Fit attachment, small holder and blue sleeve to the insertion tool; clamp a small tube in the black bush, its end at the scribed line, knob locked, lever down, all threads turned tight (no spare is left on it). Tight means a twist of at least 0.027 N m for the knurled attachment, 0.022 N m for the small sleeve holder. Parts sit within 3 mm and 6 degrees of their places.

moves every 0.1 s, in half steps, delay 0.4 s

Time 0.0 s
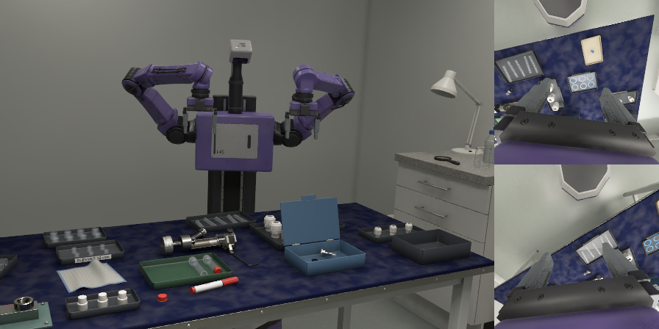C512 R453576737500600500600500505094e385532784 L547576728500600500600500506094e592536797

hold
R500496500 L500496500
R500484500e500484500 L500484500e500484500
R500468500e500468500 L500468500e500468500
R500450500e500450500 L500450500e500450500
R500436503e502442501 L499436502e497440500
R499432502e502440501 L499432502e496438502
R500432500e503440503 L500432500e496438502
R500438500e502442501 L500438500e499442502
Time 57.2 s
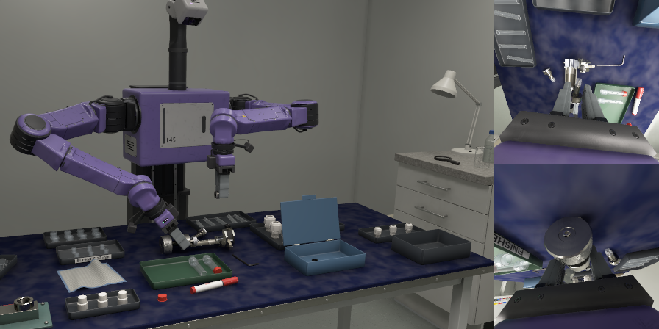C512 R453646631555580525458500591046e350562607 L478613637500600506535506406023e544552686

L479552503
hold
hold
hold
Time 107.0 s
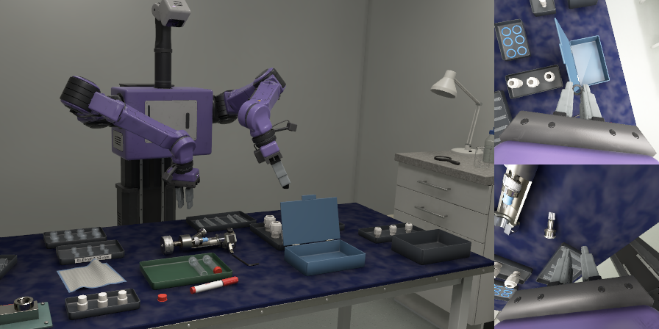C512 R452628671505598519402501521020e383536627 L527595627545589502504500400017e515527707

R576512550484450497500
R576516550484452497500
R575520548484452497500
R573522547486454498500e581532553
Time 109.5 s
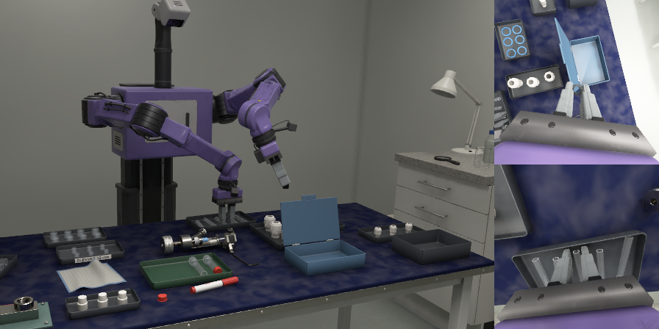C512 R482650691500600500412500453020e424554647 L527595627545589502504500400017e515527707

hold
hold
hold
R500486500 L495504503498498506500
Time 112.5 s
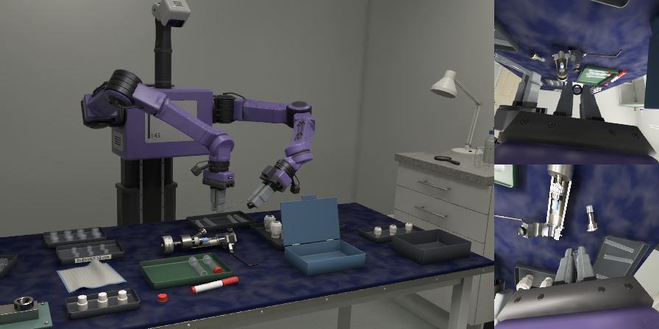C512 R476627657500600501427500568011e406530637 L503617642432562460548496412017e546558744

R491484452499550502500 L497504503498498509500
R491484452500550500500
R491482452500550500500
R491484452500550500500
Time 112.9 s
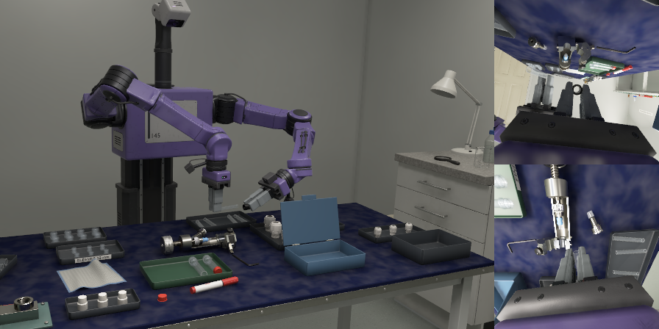C512 R474624649500600500448500586011e403527637 L500619644425547454552500415017e546565749

R492486457500548500500 L497500500
R500488469500540500500
R509492484500528500500
R514494496500516500500
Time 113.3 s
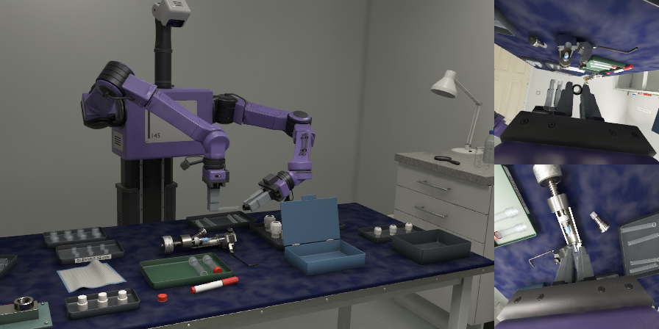C512 R473622642500600500474500596011e400524637 L500619644424545453552500415017e546566749

R516496503
R512498505
hold
hold
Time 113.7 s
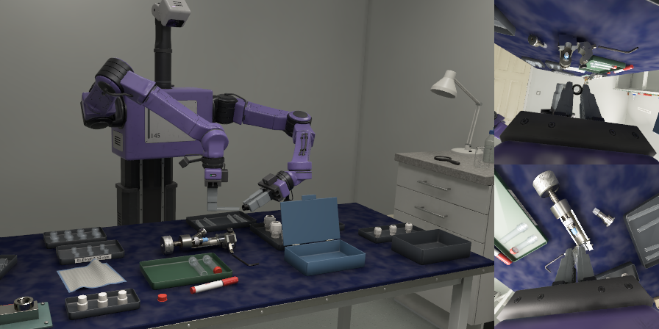C512 R474620638500600500492500600011e401523638 L500619644424545453552500415017e546566749

hold
R505500504
R509500508
R512500510
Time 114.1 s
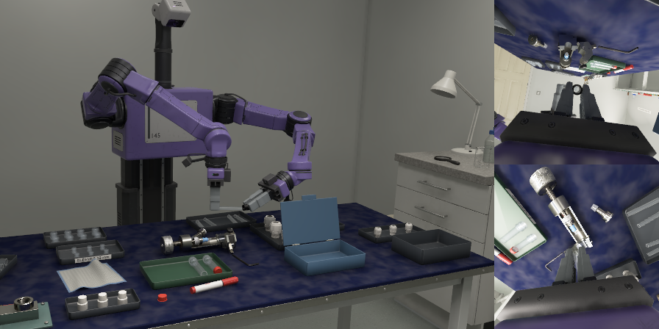C512 R475620639500600500493500600011e402523639 L500619644424545453552500415017e546566749

R512500510e507506501
R509500508
R505500507
R503500505500496500500
R502500504500490500500
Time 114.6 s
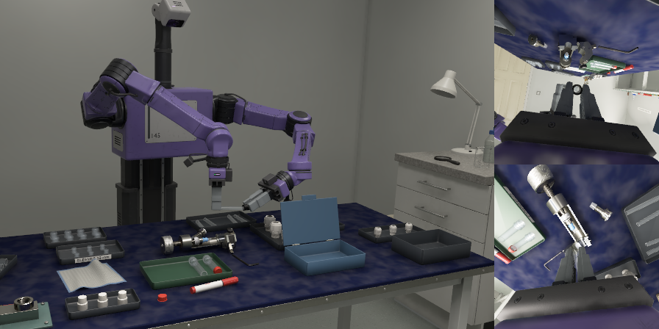C512 R477620640500600500493500600011e404523639 L500619644424545453552500415017e546566749

R501500498501480498500
R502500491501470498500
R504500483501462498500
R507500477500458500500
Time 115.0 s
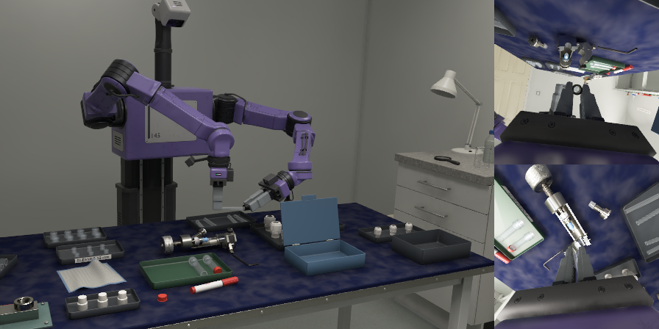C512 R477620640500600500493500600011e404524639 L500619645424546453553500415017e546566749

R511500475501454498500
R512500474500454500500
R517498475500458500500
R518500479498464499500e503528490
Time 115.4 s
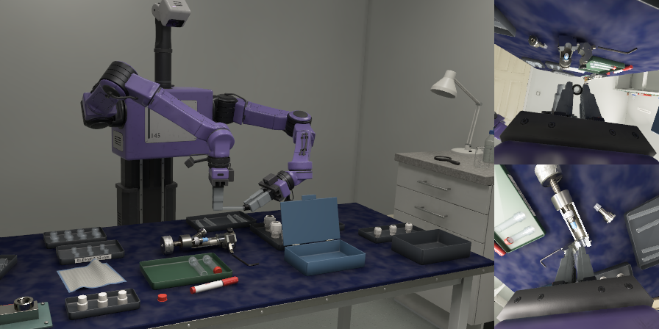C512 R477620638500600500476500597011e403526637 L500619645424546453553500415017e546566749

R516500485498474499500
R512500492498484499500 L500500500
R507500495500492500500
hold
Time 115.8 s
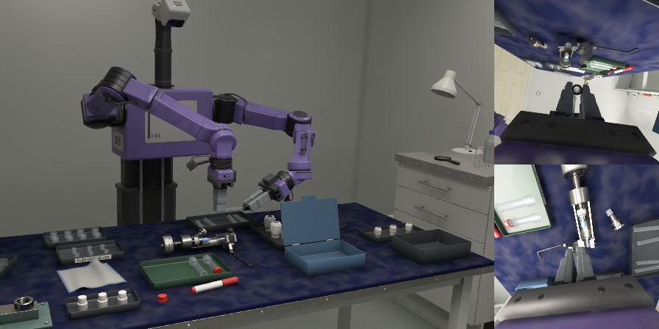C512 R480620634500600500454500589011e403530636 L500619644424546453553500415017e546566749

hold
hold
R505500504
R512500508
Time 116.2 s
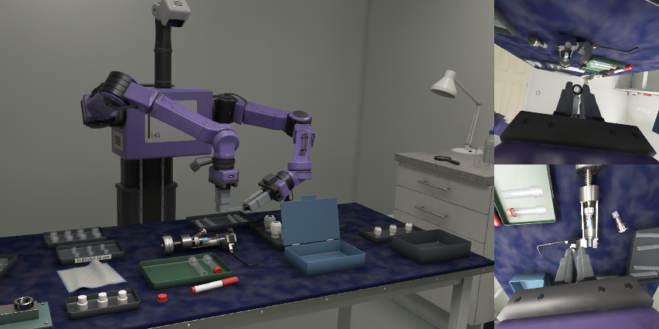C512 R481620633500600500447500585011e404532635 L500619644424546453553500415017e546566749

R524498515
R531498519
R536498523
R537500524
R534500522
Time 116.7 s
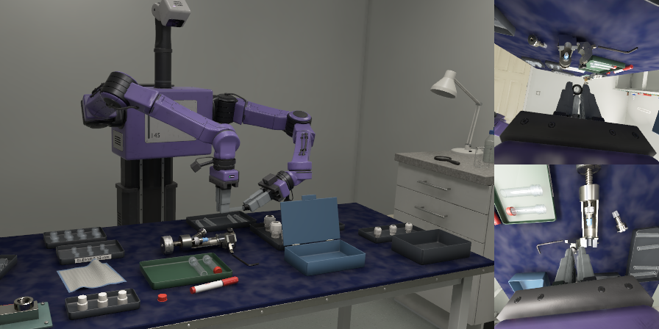C512 R482620633500600500447500585011e405532636 L500619644424546453553500415017e546566749

R531500519
R525500517
R519500511
R512500508
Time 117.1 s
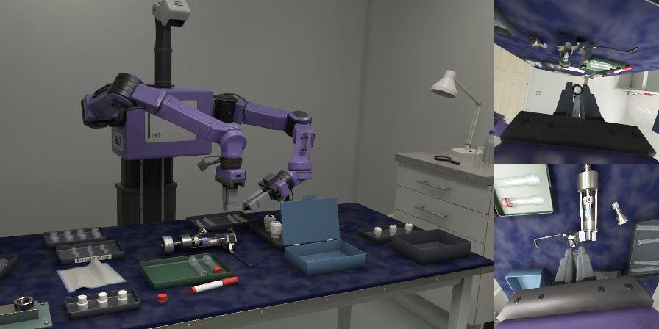C512 R488620637500600500448500585011e411533639 L500619644424545453552500415017e546566749

hold
hold
hold
L500500500500500500516
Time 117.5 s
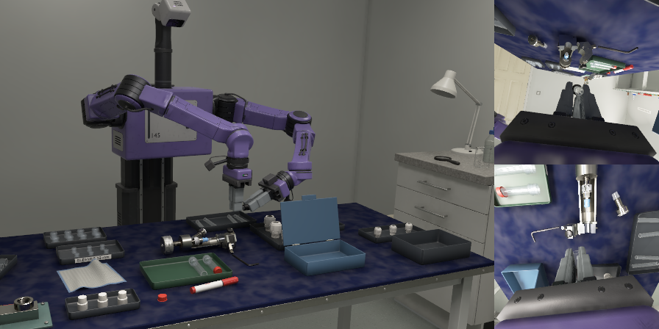C512 R492620639500600500448500585011e414534641 L500619644424545453552500415017e546566749

hold
hold
hold
L502498501
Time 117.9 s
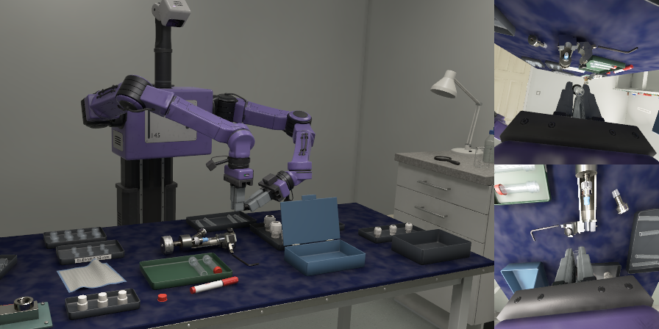C512 R492620640500600500448500585011e414534641 L500619644424546453552500415023e546566749

L513490509
R498500499 L528480519
R491502498 L546464529503496500500
R481506494504502501500 L554452533508490499496
R461522496513506506500 L541446522518482497500
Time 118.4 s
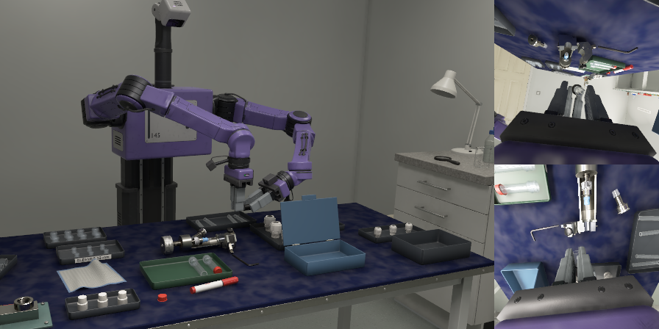C512 R492620639500600500448500585011e414534641 L500619645424545453552500415033e546565749

R444538497523510510500 L522444511527474497500e505460534
R429558502532514515500 L504446498532468496500
R427566506537514518500e469556465 L497446495537466497500
R435560508534514516500e474556469 L495448493537464497500
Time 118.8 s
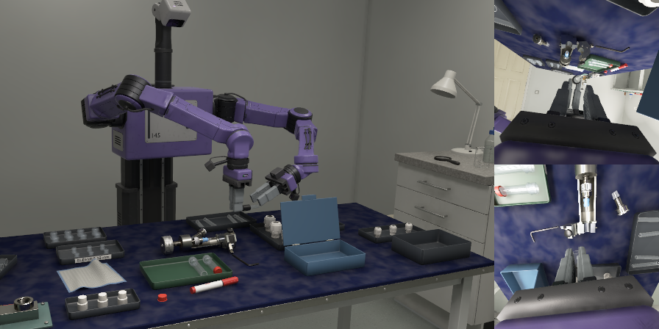C512 R490621639499600502448498586011e412534640 L508612649427547452556503417029e547561756

R451546508528510513500 L495452493537464497500
R471528506 L494462495535464496500
L494472495535464496500
R494504500502502501500 L493486496537464497500
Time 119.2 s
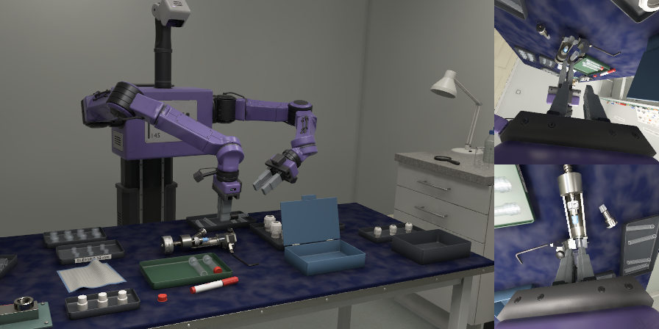C512 R479630640492598520456478587011e407542634 L508604649436558449570516430029e548554759

L494494498537464497500
L494498498538464496500
L494498498538464496500
L493498496538464496500
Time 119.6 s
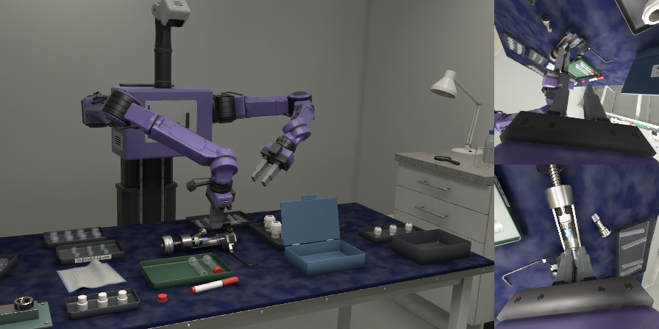C512 R475634640489596528459470586011e406545633 L507598648448569450582526450029e547545757

L493500496535464496500
L494506498535464496500
L494518498535464496500e478460452
L493538499538464496500e476468445
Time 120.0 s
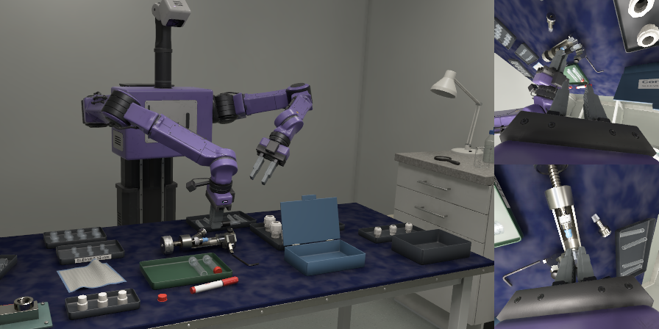C512 R475634640489596527460471587011e406545633 L506598648458580457591533473029e545537752

L493560499538464496500e475478437
L493580499538464496500e472486428
L493590499535464496500e470494424
L492594501535464496500e469500423
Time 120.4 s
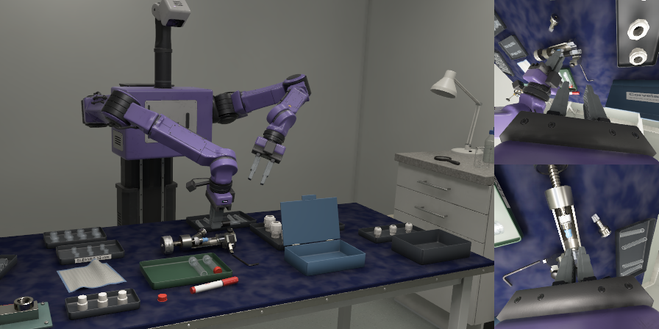C512 R475634640489596527460471587011e406545633 L505600647468588466594534498029e542530745

L492590501534466495500e467506424
L493576502530472496500
L493558502521478497500
L496534502513486498500
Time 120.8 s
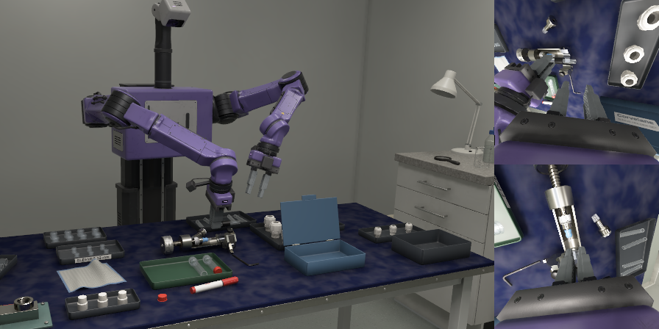C512 R475634640489596527460471587011e406545633 L504614647475595479593529523029e537528733

hold
hold
hold
L500500500
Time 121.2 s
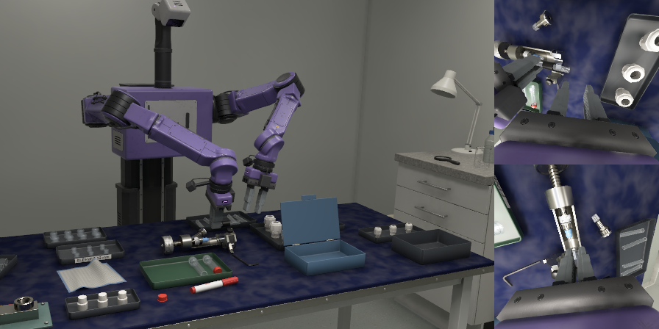C512 R475634640489596527459471587011e406545633 L503625647479597490589523540029e533530724

hold
R500508500
R501520498498498499500
R500536497496498499500
R500548497494498498500
R498550499
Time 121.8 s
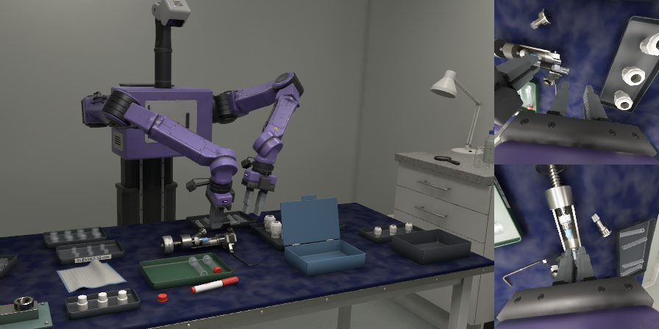C512 R475634640489596527460471587011e406545633 L503625647480597490588522541029e532530723

R497542500
R496530502
R496520502
R496514502
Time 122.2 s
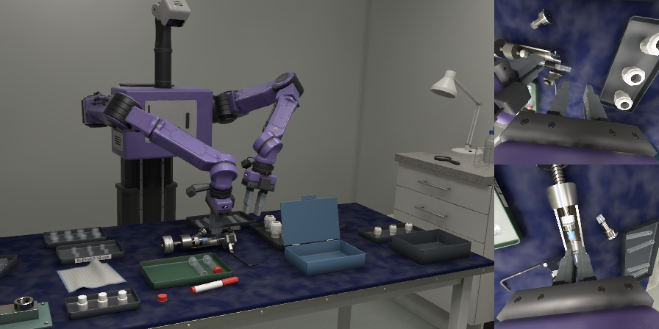C512 R475640640490596525458473587011e407548633 L503625647480597490588522541029e532530723

R496508502
hold
R497502500
hold
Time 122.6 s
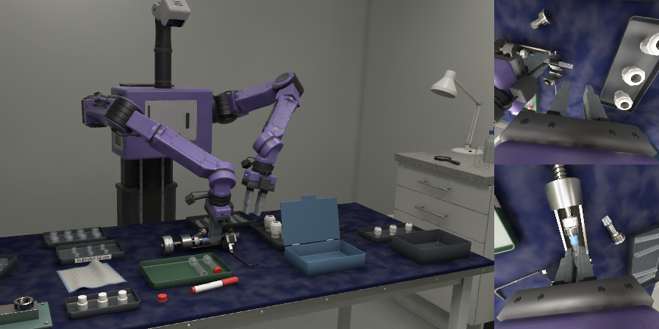C512 R475645640490596525458473587011e407550633 L503625647480597490588522541029e532530723

hold
R500500500500500500510
hold
hold
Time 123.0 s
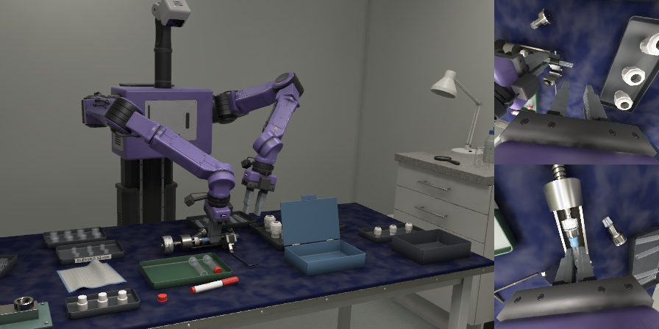C512 R474645640490596525458473587011e407550633 L503625647480597490588522541029e532530723

R500500500
R501494498
R501486496
R499470492500500497500
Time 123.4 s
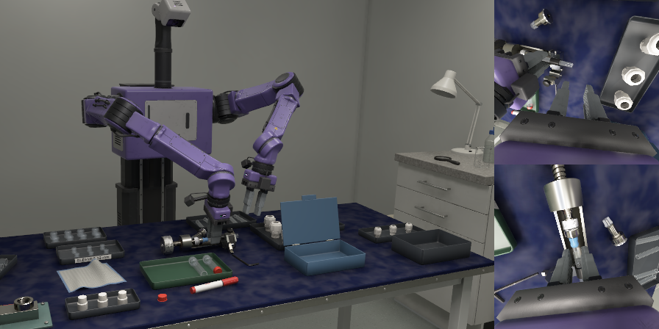C512 R474645640490596525458473587021e407550633 L503625647480597490588522541029e532530723

R493458486501500493500e471478485
R480454480503502484537 L496500499
R461460475505506473500 L487500494503500497500
R445468472507508461500 L474500488504500493500
R437474469508508454500 L458500482506500487500
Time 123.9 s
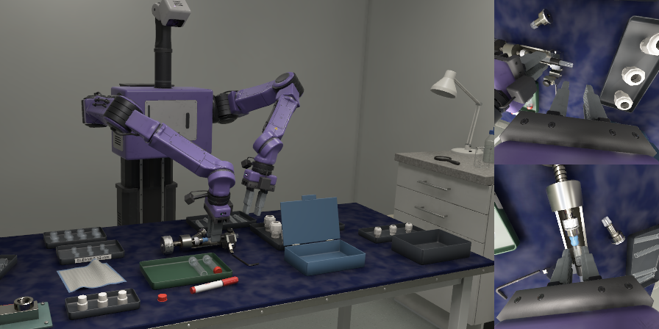C512 R474642639491596525458474587021e406548633 L503625647480597490588523541029e532530723

R431482470509508450500 L447500478507500482500
R431492470509508450500e334526478 L441500476508500481500
R431506473509510450500e336548491 L441500473508498481500
R433518474509510450500 L440500475508498481500e432490441
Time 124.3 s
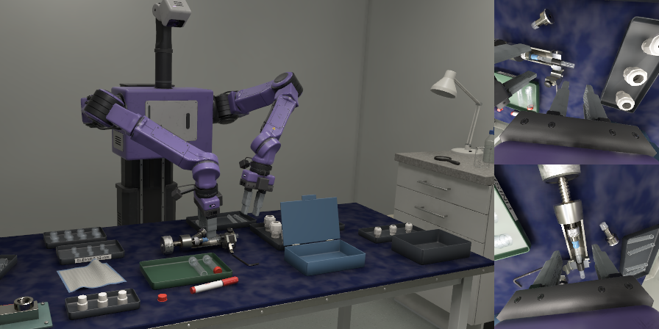C512 R467636635509596528457479588058e388544626 L500625646482598492589519541029e530529720

R439524476509508455500 L446500474507498482500
R448524481507508464500 L455500482507500485500
R469522490504504474500 L471500488
R494524500 L485500495
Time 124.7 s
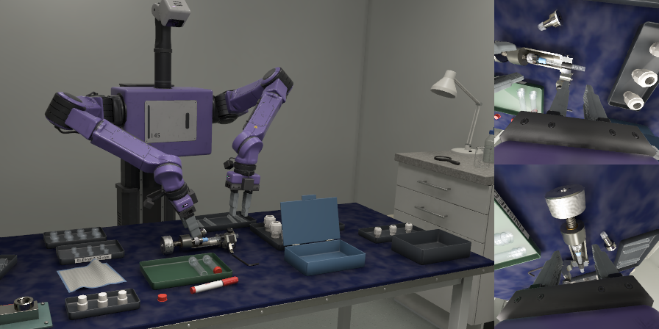C512 R457636630537588531456487589058e362550623 L491625642493600497590508542029e519525710

R512530508 L496500499
R521534513
R521532513
R516524512
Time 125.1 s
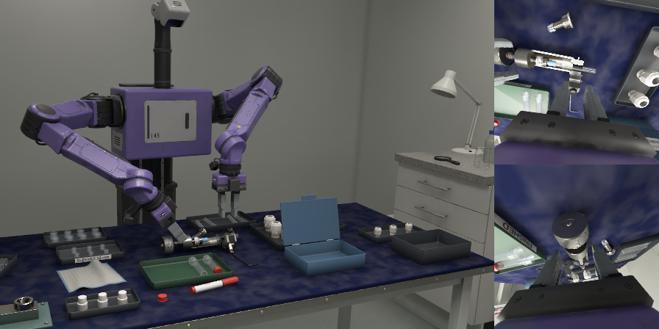C512 R450640628552579532457492590058e349557626 L484625639500600500590500543029e512525705

R512516508
hold
hold
hold
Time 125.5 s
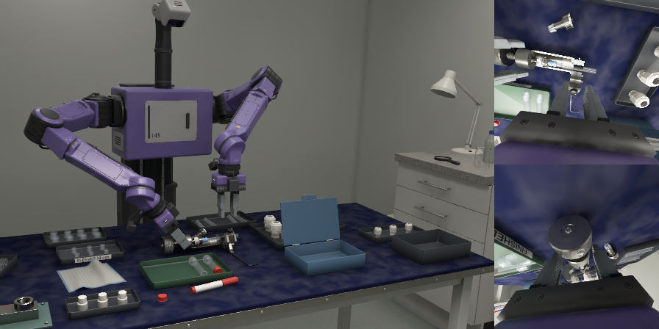C512 R453645630553579532457492590058e353559625 L484625639499600500590501543029e512525705

hold
R499500502500500500460
R500500500500500500460
R500500500500500500460 L500500500
R500500500500500500490
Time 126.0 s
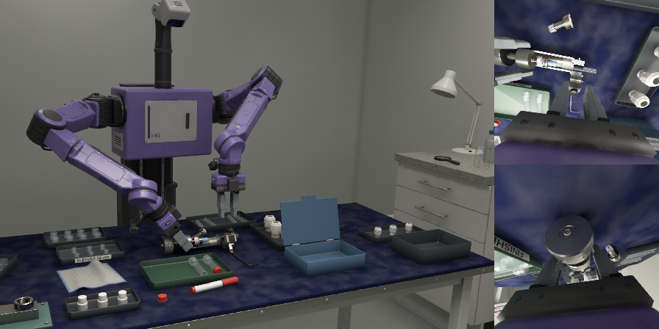C512 R454646630552579532457492590058e354560625 L485625639499600500590501543029e512525705

R500500500498502499490
R499500502491502495490
R497502503482502493500
R497502503475500489500
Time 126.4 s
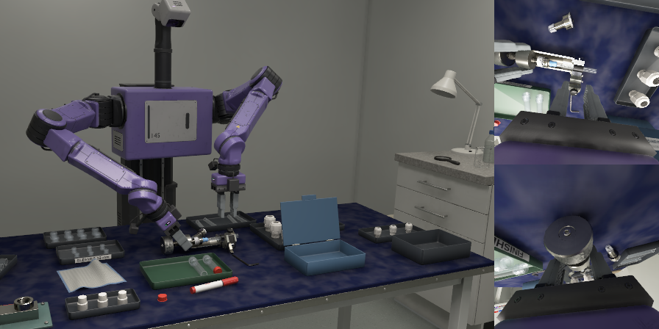C512 R454646630552579532457492590046e354560625 L484625639499600500590501543029e512525705

R496504505471500488500
R496504505471500488500
R496504505477500490500
hold
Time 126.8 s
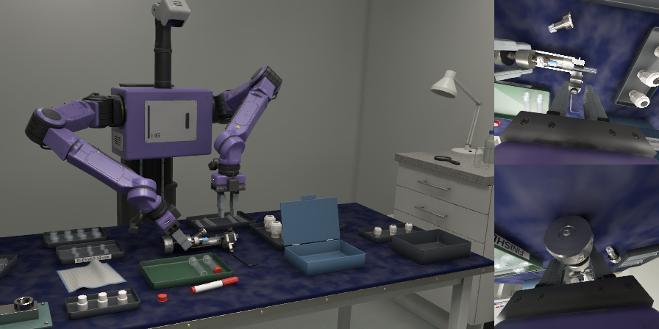C512 R454646631555579526457500590046e353558625 L484625639499600500590501543029e512525705

R497502503
hold
hold
hold
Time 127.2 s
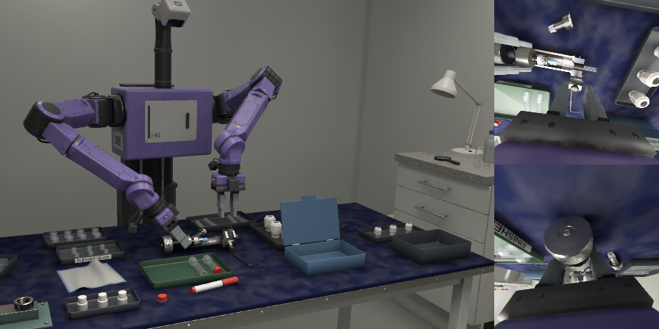C512 R454646631560579514458516589046e352554625 L485625639499600500590501543029e512525705

L500510500
L500520497
L500534497
L500540494
L500534497
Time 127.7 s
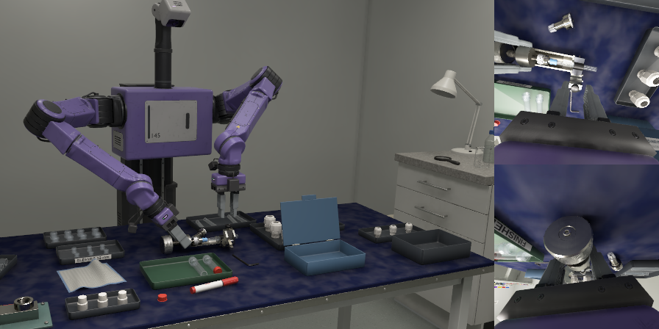C512 R454646631560579514458516589046e352553625 L485625639499600500590501543029e512525705

L500526497
hold
hold
hold
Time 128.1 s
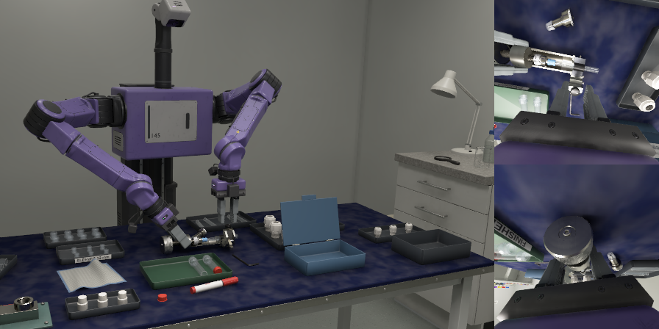C512 R454646631560579514458516589046e352553625 L485631639499600500590501543029e511529703

L500500500501502498486
hold
hold
hold
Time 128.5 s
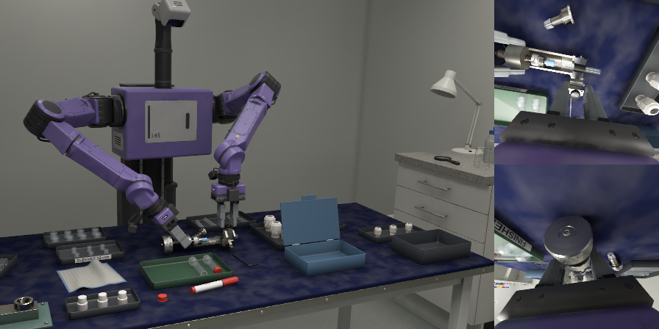C512 R454646631560579514458516589046e352553625 L485633638499600500590501543029e511530702

L500500503
L498500506
L497498510
R499502502500500500500 L493498518
L489498525500500500500e508488509
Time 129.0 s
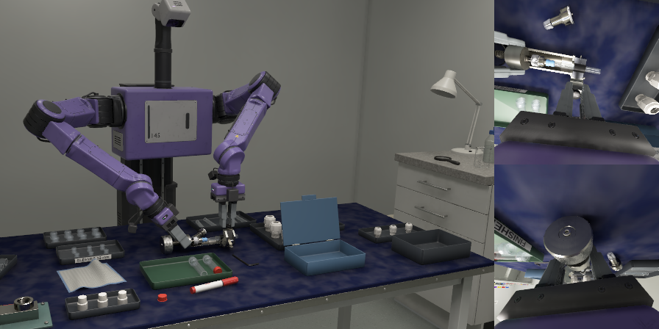C512 R454646631560579514458516589046e352554625 L485633638500600500591500542017e511530702

L485500532
L483504538
L482510540
L483516541
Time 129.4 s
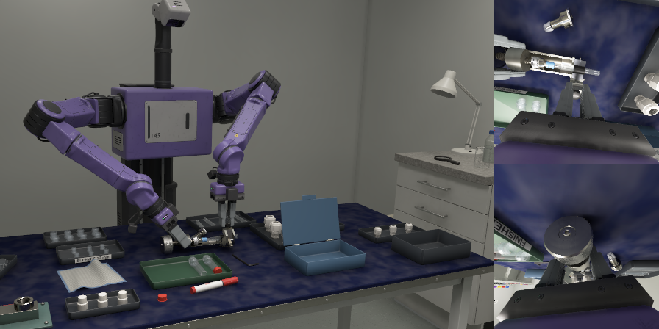C512 R453646631560579514458516589046e352553625 L484632640500600500591500542018e511528703

L483520538
L484526537
L485530532
L489534528
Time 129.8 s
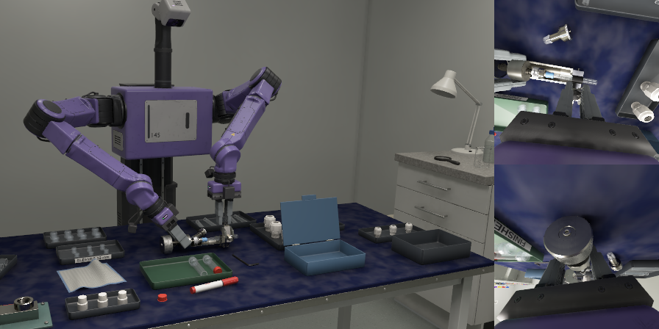C512 R453646631560579514458516589046e353553625 L481633646500600500591500542018e511525704

L492534522e498512493
L493534518e499518492
L495532512
L498528509
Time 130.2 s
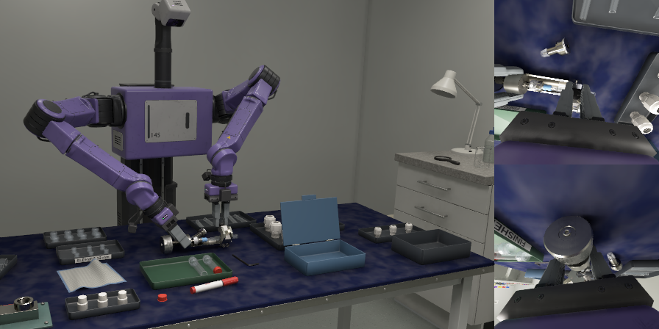C512 R453646631560579514458516589046e353553625 L478638652500600500591500542018e510525704

L499522504
L500516503
hold
hold
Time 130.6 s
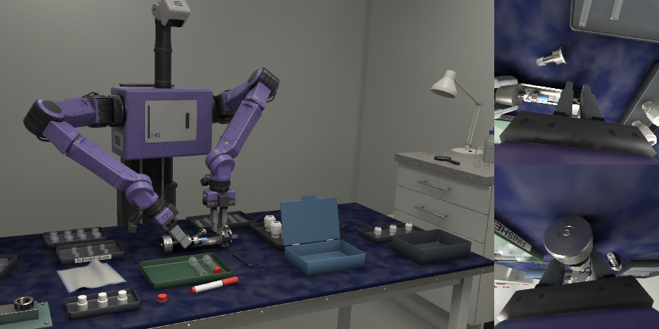C512 R453646632560579514458516589046e352553625 L477643654500600500591500542018e509527702

hold
L500502500500500500491
L500502500500500500491
L500502500500500500491
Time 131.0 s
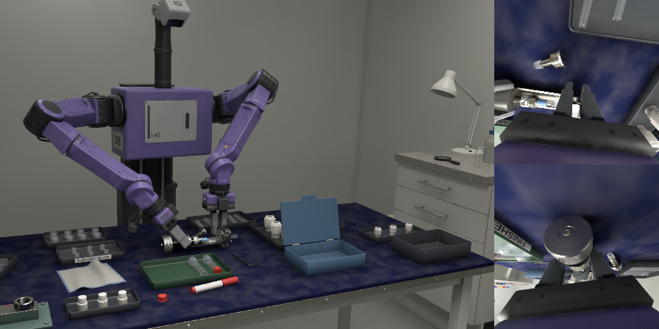C512 R453646631560579514458516589046e352553625 L477645655500600500591500542018e509528702

hold
hold
hold
L500502500497500510500
L500504500490500523500
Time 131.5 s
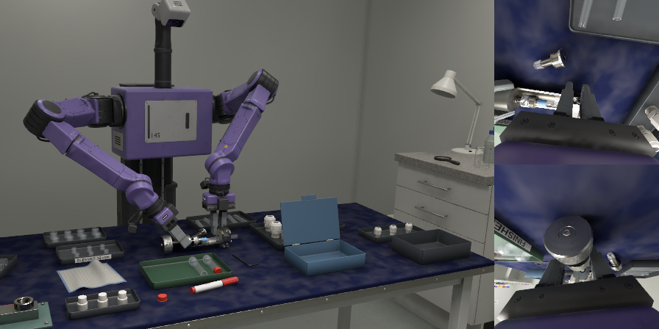C512 R453646631560578514458516589046e352553625 L477645655500600499591500542017e509528702

L498506499484500537500
L498506499481498544500
L498506499479498546500
L498506499480498548500e599576572
L496506499480500548500
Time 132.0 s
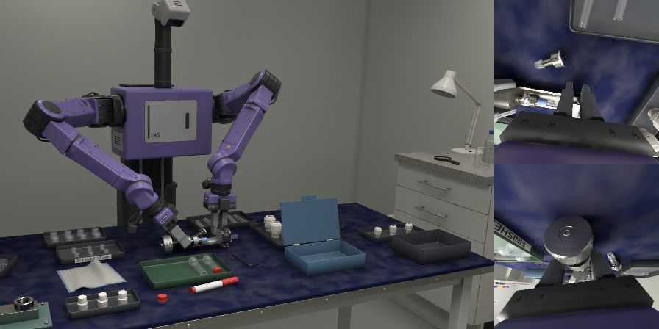C512 R453646631560578514458516589046e352553625 L477645655491599495590510541017e515529705

L496506499480500548500
L498506499480498548500
L498504499480498548500
L498504499480498548500
